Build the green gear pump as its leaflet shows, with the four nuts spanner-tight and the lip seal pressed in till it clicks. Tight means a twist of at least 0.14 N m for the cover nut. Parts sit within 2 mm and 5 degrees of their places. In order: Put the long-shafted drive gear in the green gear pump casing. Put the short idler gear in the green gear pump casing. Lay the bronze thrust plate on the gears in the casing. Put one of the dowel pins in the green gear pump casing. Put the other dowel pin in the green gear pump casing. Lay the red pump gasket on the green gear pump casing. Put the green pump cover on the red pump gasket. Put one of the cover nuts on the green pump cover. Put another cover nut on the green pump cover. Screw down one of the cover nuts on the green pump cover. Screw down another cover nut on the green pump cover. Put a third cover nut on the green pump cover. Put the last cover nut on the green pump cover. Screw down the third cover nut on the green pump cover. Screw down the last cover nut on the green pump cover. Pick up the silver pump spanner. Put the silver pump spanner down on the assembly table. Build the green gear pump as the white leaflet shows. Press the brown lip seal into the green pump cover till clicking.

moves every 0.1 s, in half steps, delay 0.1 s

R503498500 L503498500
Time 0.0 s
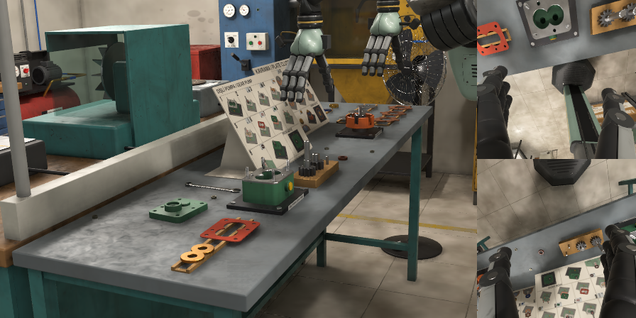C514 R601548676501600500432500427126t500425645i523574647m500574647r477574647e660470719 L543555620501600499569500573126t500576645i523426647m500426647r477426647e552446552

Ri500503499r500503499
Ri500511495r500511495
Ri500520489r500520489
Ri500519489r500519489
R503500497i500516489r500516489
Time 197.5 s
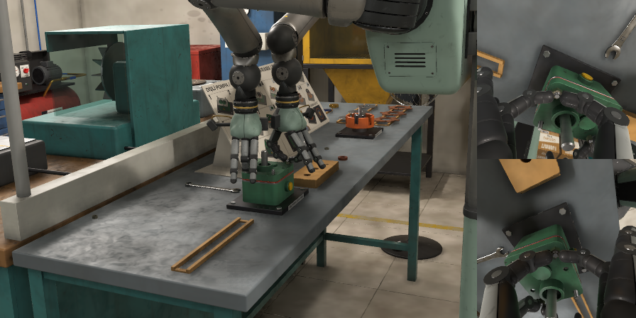C514 R530603639500600500571500430007t500486629i523590639m500511630r477590639e559502700 L504604626500600501514499599007t500514629i523412640m500489630r477410640e488491565

Ri500499500m500491495r500495503 Li500505503r500501500
R502498499500500500500t500507496m500492496r500498501 Li500502501m500508496r500499499
Rr500496502 Li500502501
Ri500502499
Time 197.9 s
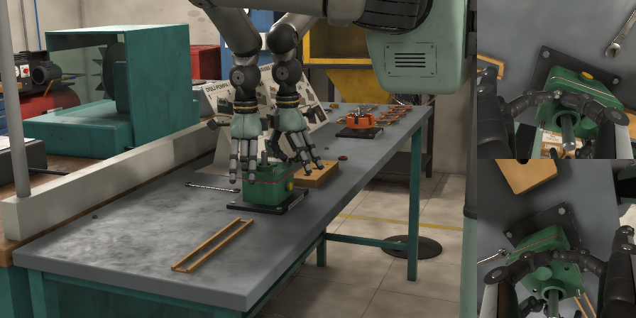C514 R530603639500600500570500429007t500486629i523586642m500511630r477586642e559502700 L504604626500600501515499599007t500514629i523415642m500489630r477415643e488491565

Rr500496502
Rr500496502
R502500499500494500500t500504498i500501500m500495498r500499501 L500500497500494500500t500497499m500505498r500498499
R503500497500482500500t500501500i500498501m500499500r500501499 L500500497500482500500t500499500m500501500r500499500
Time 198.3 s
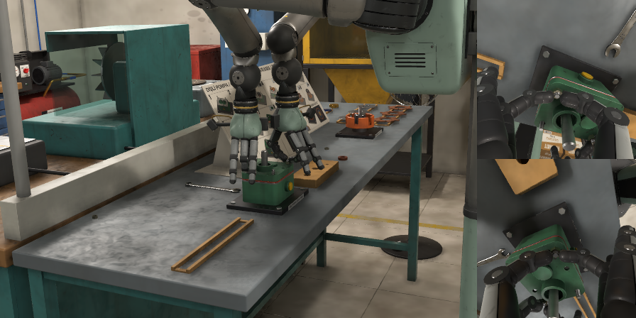C514 R530603639500600500570500429007t500486629i523588641m500511630r477581644e559502700 L504604626500600500515500599007t500514629i523416643m500489630r477415643e488491565

R503500497500456500500t500499500m500501500r500502499 L502500496500456500500t500501500m500499500
R504500499500418500500i500498502 L503500497500418500500
R503500497500414500500t500498500i500499501m500502500 L503500497500416500500t500502500m500498500r500501500
R503500497500454500500m500502500 L502498499501454502500m500498500r500501501
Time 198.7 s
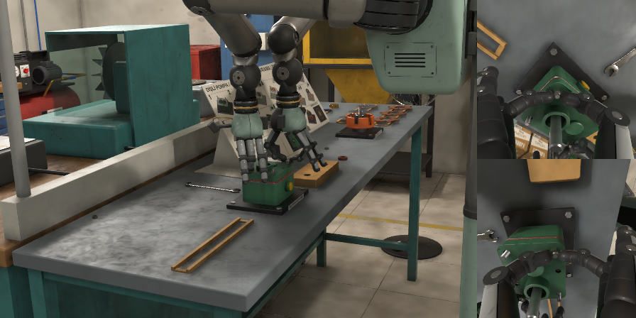C514 R530603640500600500594500465009t500485629i523586642m500511630r477583643e559501700 L504605625500600500471500596009t500515629i523416643m500488630r477415643e487494564

R502500496500486500500t500497500i500501500m500503500r500501499 Lt500503500i500496498m500496500r500496498
Rt500497500 Lt500502500i500493496r500493496
R502498499 Lt500501500i500490493m500498500r500491494
R500498500500480500500t500501500i500517487m500497501r500520486e497490497 L502498499502478499500t500495500i500485488m500504500r500485488
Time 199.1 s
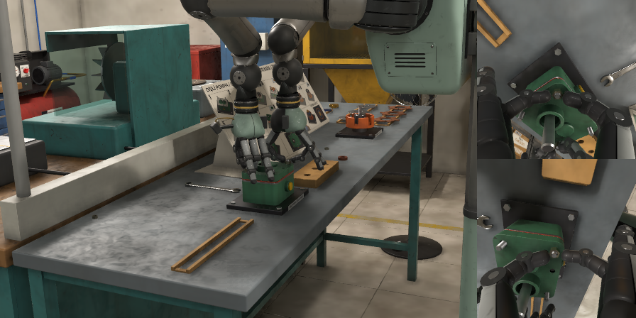C514 R531603639500600500598500478015t500482629i523585642m500514630r477583642e559501700 L504604625499600500460500591015t500517629i523411640m500485630r477411640e487496564

R500498500500432500500t500505498m500495498r500518488 L503500500502432499500t500496499i500489491m500505498r500488491
R500498500502414499500t500502500m500499500r500515489 L503500497502414499500t500499500i500492493m500501500r500492493
R502498499502434499500t500505500m500499500 L503498497500434500500m500502500
R500498497500484500500t500503499i500503498m500496498r500500499 L503498497500484500500t500496498i500500501m500506497r500500499e500498503
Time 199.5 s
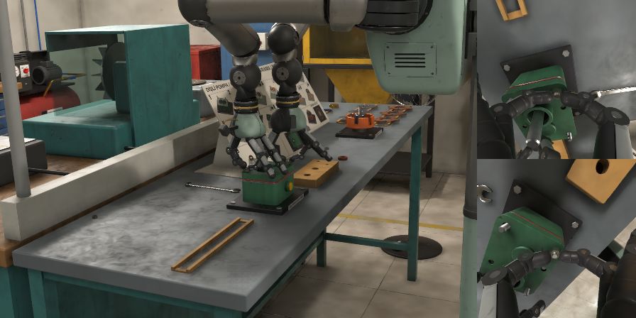C514 R530603640500600500597500523010t500484629i523600632m500511630r477602630e558498699 L504605625500600500423500564009t500515629i523399630m500488630r477399630e486500562

R503498497498544501500t500503498i500499500m500494497r500498502 L502498499500544500500t500491495i500504504m500513492r500506505
R503500497501586502500i500498502r500495504 L500500497500586500500t500488493i500506505m500517489r500506505
R503500497501598502500t500503498i500495504m500494497r500494505 L500500497498598501500t500489493i500506505m500516490r500506505
R502500499500596500500t500504498i500494505m500494497 L500498497498596501500t500490494i500506505m500515491r500506505
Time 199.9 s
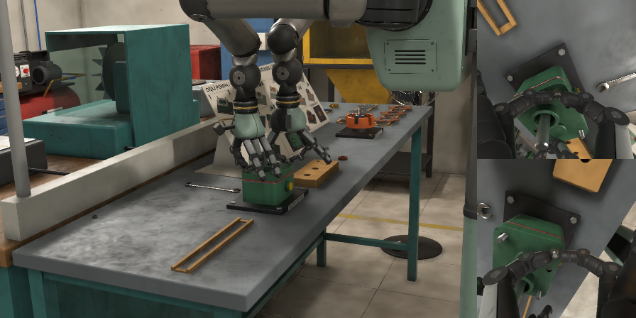C514 R530603639500600501599500486008t500485629i523600632m500510630r477599632e558499699 L504605625500600500452500588007t500514629i523403634m500489629r477403634e486497563

R502500499500600500500t500505498i500496503m500493497r500494504e504512505 L500498497500600500500t500491495i500507505m500514493r500507505
R502500499500582500500t500505497m500492496r500494504e499496498 L500500497500582500500m500512493r500507504e508476509
R502498499500542500500t500506497i500501499m500491496r500494504 L500500497500542500500t500492496i500505504m500511494r500506504
R502498499i500501499r500493504 Lt500493496i500506503m500509495r500507504
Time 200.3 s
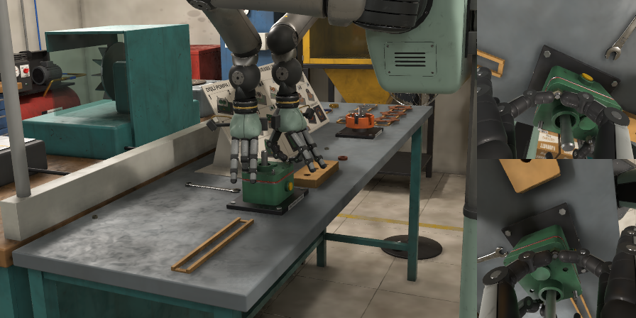C514 R530603639500600500571500430007t500485628i523592638m500510630r477592637e559501700 L503604625500600501514499599007t500514629i523410639m500490630r477412640e488492565

Rt500507497i500501500m500490495r500493504 Lt500494496i500505503r500507504
Rt500507496i500501500r500493504 Lt500494497i500504502m500508496r500504502
R502500499500494500500t500504498m500494497r500498501 L503500497498494501500t500497498i500500501m500504498r500500501
R502500499500482500500t500500499i500499500m500499500r500503498 L503500497500482500500t500499500i500498499m500501500r500497498
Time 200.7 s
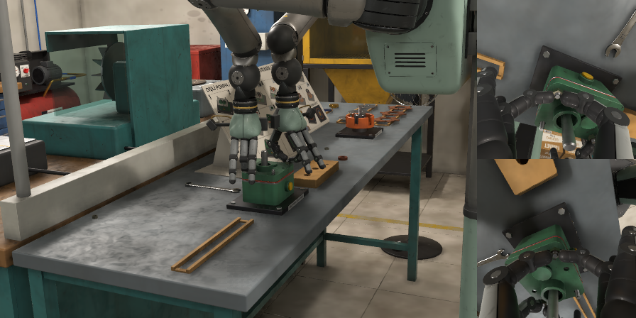C514 R530603639501600500571500430007t500485629i523591638m500510630r477584642e559501700 L503604625500600500514500599007t500514629i523415642m500490630r477417643e488491565

R502500499500456500500t500499500m500501500r500505497 L503500497500456500500t500501500m500499500
R502500499500420500500e495484494 L503500497500418500500
R502500499500414500500t500498500i500503498m500501500r500502499 L502500499501414502500t500502500m500498500r500502501
R502498499500454500500t500498500m500502500 L502498499501454502500r500496497
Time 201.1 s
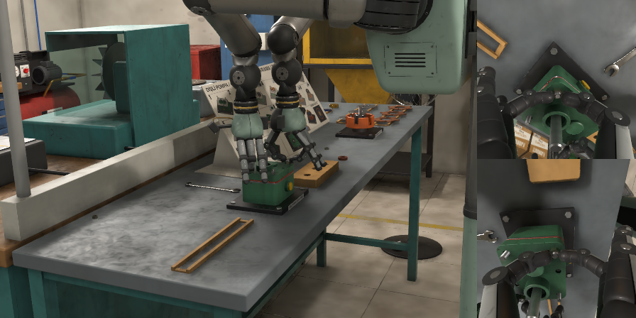C514 R530603640500600500594500466009t500485629i523586642m500511630r477588640e558499699 L504605625500600500471500596009t500516629i523413641m500489630r477419645e487494564

Rt500496500m500503500 L502498499t500503500m500497500
Rt500498500i500504497r500501500 Lt500502500i500497498r500492495
Rt500499500i500509493m500503500r500507495 Lt500501500i500491494m500498500r500486491
R503500497500478500500t500505500i500515488m500497500r500514490 L502498499502478499500t500495500i500485488m500503501r500478484
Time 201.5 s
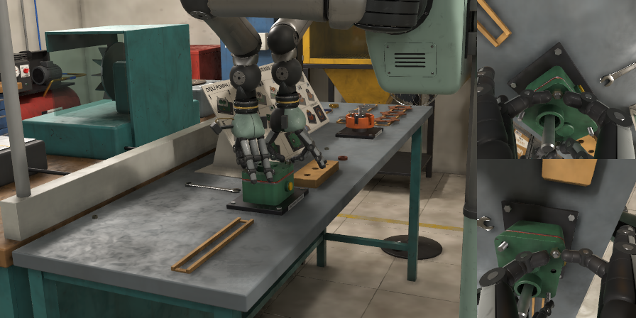C514 R530603640500600500597500477015t500482629i523588641m500514630r477590639e558498699 L504605625500600500460500591014t500518629i523412640m500486630r477419645e487496564

R502498499500430500500t500503499m500497499r500511491 L502498499502432499500t500495498i500489491m500505498r500481486
R502498499501412502500t500507497i500509493m500490495r500503498 L502500499502412499500t500498500i500493494m500501500r500487489
R502498499500434500500t500499500i500507494m500499500r500502498 L502500499500434500500m500501500
R503498497500484500500t500503499i500504496m500496499r500502498 L503498497500486500500t500496498i500497498m500508497r500497498
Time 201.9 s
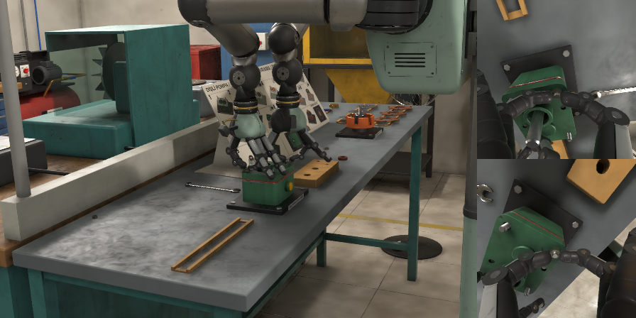C514 R530603640500600500598500517009t500485628i523598633m500511629r477599632e558496698 L504605626500600500427500568008t500515629i523402633m500488630r477402633e486500562

R502498499500544500500t500508496i500499500m500489494r500500499e500504500 L503498497500546500500t500497499i500502501m500505498r500499499e504480507
R502500499500584500500t500512493i500495504m500482488r500496503 L502498499498584501500t500497498m500505498r500501500
R502500499501598502500t500511493i500494504m500484489r500494504 L500500497498596501500t500496498i500505504m500506497r500502502
R503500497501600502500t500511494i500496503m500484490r500496503 L500500497500600500500t500495498i500505504m500507497r500506504
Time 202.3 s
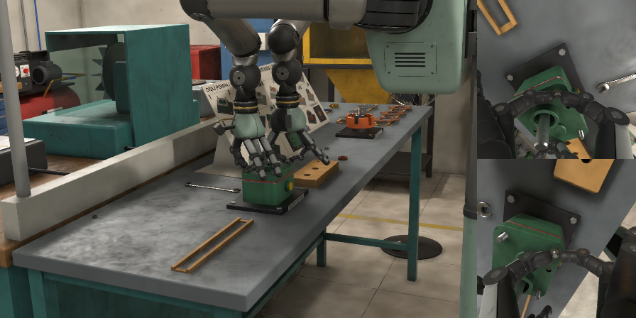C514 R530603640500600500600500496007t500485628i523595635m500510629r477596635e558497699 L504605625500600500444500583007t500515629i523401632m500489630r477402633e486497563

R502500499500596500500t500510495i500497502m500486492r500498502e503512503 L500500497500598500500t500495497i500506504m500507496r500506505
R502500499500578500500t500509495m500487493 L500500497498578501500t500494497i500507505m500508496r500506504
R502500499500542500500t500508496m500488494r500499500 L500500497500540500500i500507504m500509495r500506504
Rt500507496i500502499m500489494r500499500 L500500497500510500500i500507504
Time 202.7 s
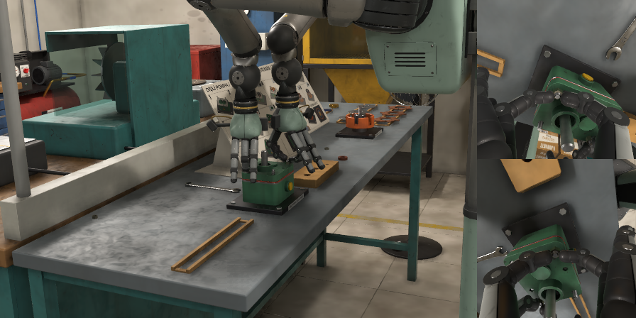C514 R530603639500600500574500433007t500486629i523587641m500510630r477590640e558500699 L504605625500600500510500600007t500514629i523408637m500490630r477407637e488492565

Rt500506497m500491495r500497502 Li500507504r500507504
Rr500495503 Li500506503m500508496r500507504
R504500499500494500500t500503499i500499500m500495498r500497502 L502500499500494500500t500497499i500502501m500505498r500502501
R504500499500482500500t500501500i500498501m500499500r500501499 L502500499500482500500t500499500i500497498m500501500r500496498
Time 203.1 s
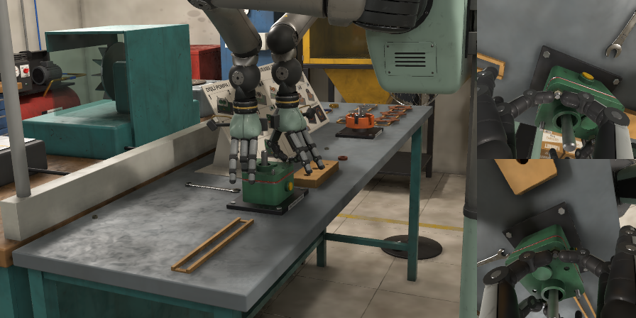C514 R530603639500600500571500429007t500486629i523589640m500510630r477585642e558500699 L503605625500600500514500599007t500514629i523417642m500490630r477416642e488492565

R503500500500454500500t500499500m500501500r500503498 L503500497500456500500t500501500m500499500r500495497
R502500499500418500500i500498502 L503500497501418502500
R502500499500414500500t500498500m500502500 L502500499503414500500t500502500m500498500
R502500499500450500500i500499501 L502498499502452499500t500502500m500498500
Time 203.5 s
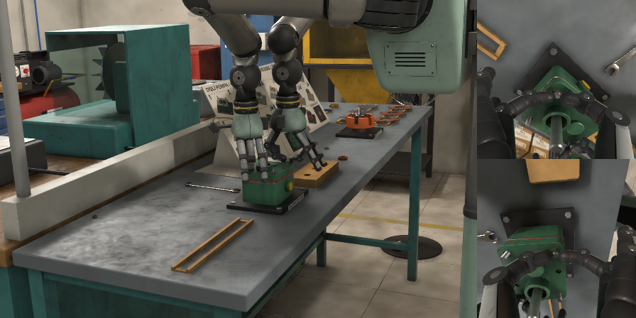C514 R530603640500600500594500465009t500484629i523586642m500511630r477587641e558499699 L504605625500600500472500596009t500515629i523414640m500489630r477411640e487495564

Rt500497500i500501499m500503500 L502498499500486500500t500503500m500497500
Rt500497500 L502498499t500502500i500497499m500497500r500498499
Rt500498500i500503498m500502500r500502499 Lt500501500i500491495r500493495
R503498497500478500500t500505500i500519486m500497500r500515489e497492497 L502498499500478500500t500495500i500485489m500504500r500487490
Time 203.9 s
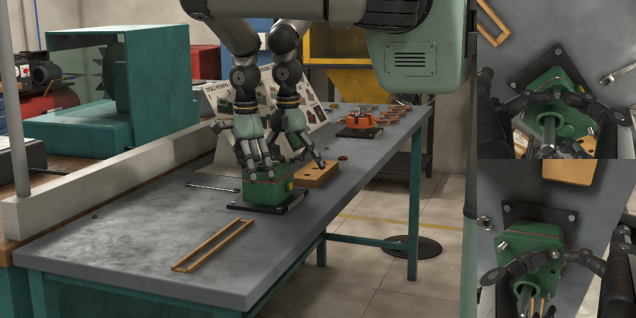C514 R530603640500600500597500478014t500482629i523583643m500514630r477588640e558499699 L504605625500600500460500591014t500518629i523411639m500486630r477410639e486497563

R500496497500432500500t500505498i500518486m500495498r500513490 L503498500500432500500t500495499i500489492m500505498r500490492e497516497
R500496497500414500500t500502500i500514489m500500501r500510491 L503498500500414500500t500498500i500493494m500501500r500493494
R502498499500438500500m500500501 L503498497500438500500
R502498499500486500500t500505497i500499500m500493496r500499501e496494495 L503498497501486502500t500496498i500501501m500507497r500501501
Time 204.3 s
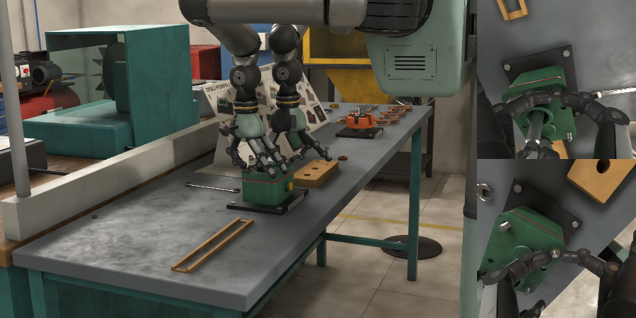C514 R530603640500600500597500523009t500485629i523601630m500512630r477600631e558497699 L504604626500600500423500564009t500515629i523399630m500488630r477398630e486500563

R503500497501546502500t500510495i500495504m500485491r500497503 L503500497500544500500t500492495i500502502m500514492r500505504
R503500497501584502500t500512493i500494505m500483489r500494505 L502500499500584500500t500488493i500504503m500518489r500506505
R503498497498596501500t500510494i500494505m500484490r500494505 L500500497500596500500t500489493i500507505m500516490r500506505
R503500497500600500500t500510494i500494505m500486491r500494505e503518503 L500500497498600501500t500490494i500507505m500515491r500506505e506468511
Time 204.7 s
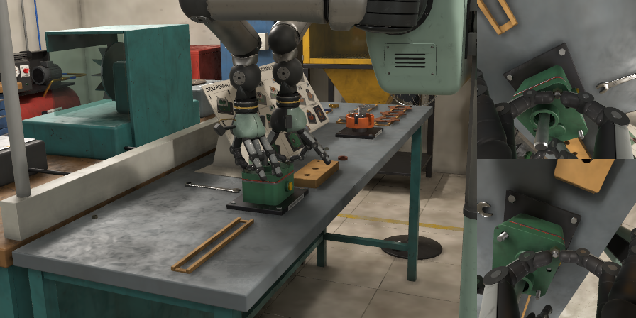C514 R530603639500600500600500496007t500486629i523598633m500510630r477598633e558497699 L504605625500600500443500582007t500514629i523402633m500489629r477402633e486498563

R502500499500598500500t500509495i500493505m500488493r500493505 L500500497498600501500t500491495i500507505m500514493r500507505
R502500499500580500500t500508496i500493504m500489494r500493504 L500500497498582501500t500492495i500507504m500512493r500507504
R503500497500540500500t500507496i500494504m500490494r500493504 L500500497500540500500t500493496i500507504m500511494r500507504
R504500499500512500500t500506496i500494504m500491495r500493504 Li500505503m500510495r500507504
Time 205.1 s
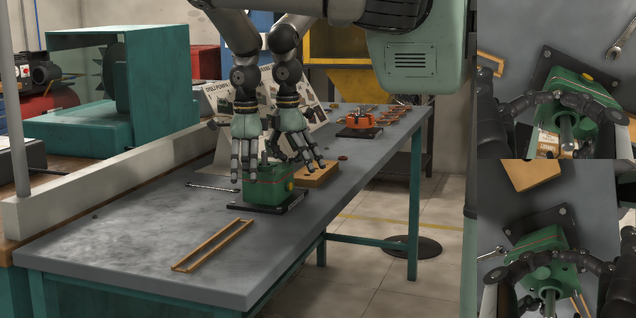C514 R530603639500600500572500430007t500486629i523588640m500510630r477589639e559501699 L504604625500600500514500599007t500514629i523413641m500489630r477411639e488492565

Rt500506497i500494503m500492496r500493504 Lt500494497i500506503m500509496r500507504
Rt500505497i500497501m500493496r500493504 Lm500508496r500507504
R502498499500500500500i500499501r500495503 Lt500495497r500506503
Ri500497501r500496502 Li500503501
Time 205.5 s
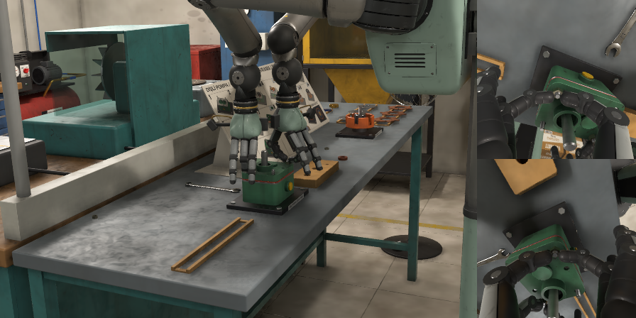C514 R530603639500600500570500429007t500485629i523583643m500510630r477582643e559501700 L504604625500600500515499599007t500514629i523419644m500490630r477418643e488491565

Ri500497501 Li500503501
Ri500500499r500499500
R502498499500496500500t500503498i500501500m500495498 L502500499500494500500t500496498m500505498
R504500499500484500500t500501500m500499500r500501500 L502500499500484500500t500499500i500499500m500501500
